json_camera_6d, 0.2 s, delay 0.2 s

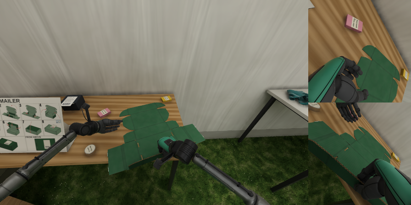R 45 257 584, -1 76 65, -47 -58 67, 0, tips 16 40 124, 21 53 126, 4 51 124, -12 49 122, -28 49 109. L -209 113 691, 85 -3 53, 52 -19 -83, 39, tips 15 -20 124, 21 -74 126, 4 -74 126, -12 -74 122, -27 -77 109. Base. Head -2 36. Camera 1396, 0 -78 -63
{"right": {"position": [0.045, 0.257, 0.584], "rotation": [-0.884, 0.296, -0.362, -0.467, -0.580, 0.667], "gripper": 0.000, "thumb": [0.016, 0.040, 0.124], "index": [0.021, 0.053, 0.126], "middle": [0.004, 0.051, 0.124], "ring": [-0.012, 0.049, 0.122], "little": [-0.028, 0.049, 0.109]}, "left": {"position": [-0.209, 0.113, 0.691], "rotation": [-0.122, -0.982, 0.145, 0.519, -0.187, -0.834], "gripper": 0.039, "thumb": [0.015, -0.020, 0.124], "index": [0.021, -0.074, 0.126], "middle": [0.004, -0.074, 0.126], "ring": [-0.012, -0.074, 0.122], "little": [-0.027, -0.077, 0.109]}, "base": [0.000, 0.000, 0.000], "head": [-0.034, 0.628]}

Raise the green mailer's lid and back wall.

{"right": {"position": [0.046, 0.257, 0.584], "rotation": [-0.885, 0.294, -0.360, -0.465, -0.580, 0.669], "gripper": 0.000, "thumb": [0.019, 0.075, 0.105], "index": [0.019, 0.031, 0.114], "middle": [0.005, 0.043, 0.119], "ring": [-0.011, 0.042, 0.119], "little": [-0.028, 0.049, 0.109]}, "left": {"position": [-0.229, 0.103, 0.696], "rotation": [-0.390, -0.892, 0.229, 0.507, -0.416, -0.755], "gripper": 0.039, "thumb": [0.015, -0.020, 0.125], "index": [0.021, -0.074, 0.126], "middle": [0.004, -0.074, 0.126], "ring": [-0.012, -0.074, 0.122], "little": [-0.027, -0.077, 0.109]}, "base": [0.000, 0.000, 0.000], "head": [-0.034, 0.628]}
